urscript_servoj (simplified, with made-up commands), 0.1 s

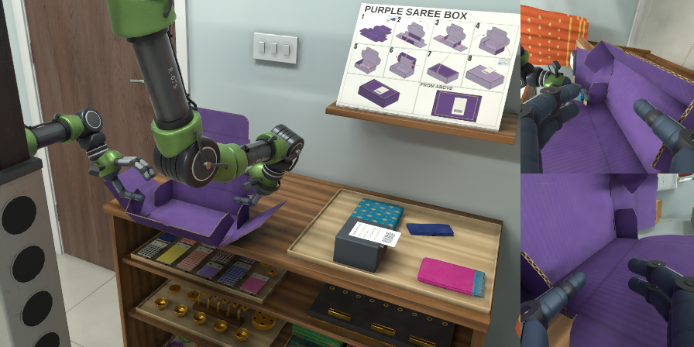R joints 11 10 76 20 -87 -96, 527 -144 109, 9 86 -50, 4 50 87, 45, tips 0 -32 146, 12 30 147, -12 30 147. L joints 3 -14 101 27 -88 -85, 382 57 127, 10 -91 -39, -11 38 -92, 58, tips 0 38 145, 12 -38 146, -12 -38 146. Torso joints 726. Base. Camera -563 -772 715, 82 41 -41, 46 -89 3
right: servoj([0.1863, 0.1671, 1.3297, 0.3516, -1.5269, -1.6822])
right: rq_move(164)
right: set_thumb([0.000, -0.032, 0.146])
right: set_index([0.012, 0.030, 0.147])
right: set_middle([-0.012, 0.030, 0.147])
left: servoj([0.0468, -0.2411, 1.7632, 0.4696, -1.5402, -1.4869])
left: rq_move(137)
left: set_thumb([0.000, 0.038, 0.145])
left: set_index([0.012, -0.038, 0.146])
left: set_middle([-0.012, -0.038, 0.146])
set_torso([0.726])
set_base([0.000, 0.000, 0.0000])

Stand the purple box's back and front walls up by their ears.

right: servoj([0.1887, 0.1722, 1.3103, 0.3617, -1.5181, -1.6915])
right: rq_move(151)
right: set_thumb([0.000, -0.038, 0.147])
right: set_index([0.012, 0.031, 0.147])
left: servoj([0.0769, -0.1232, 1.6160, 0.5388, -1.6305, -1.4065])
left: rq_move(133)
left: set_thumb([0.000, 0.040, 0.146])
set_base([0.000, 0.000, -0.0002])
